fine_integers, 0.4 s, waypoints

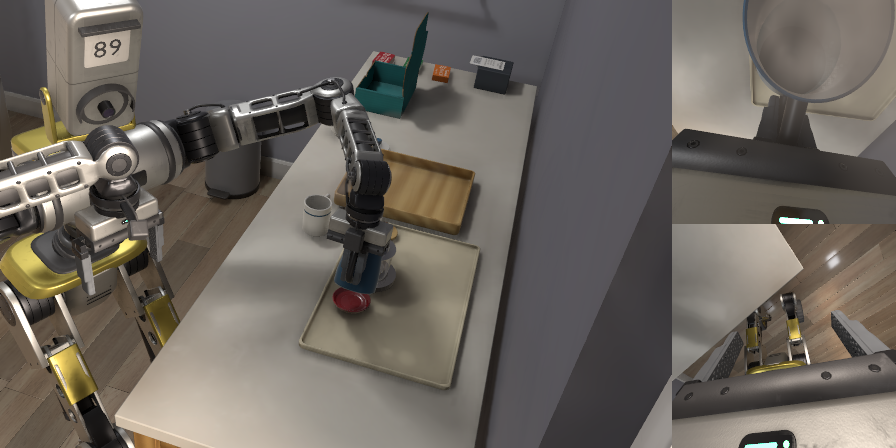R 317 -127 272, 0 0 -100, 0 -100 0, 110. L 461 269 128, 6 -15 -99, 93 36 0, 14. Base. Camera 1074 -564 1005, -50 63 -59, 73 68 10
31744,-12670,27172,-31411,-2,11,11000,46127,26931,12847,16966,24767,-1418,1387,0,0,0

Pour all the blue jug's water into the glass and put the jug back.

31707,-12666,27177,-31413,-2,2,11000,45624,28292,14374,16026,23379,-2822,0,-7,-5,-1
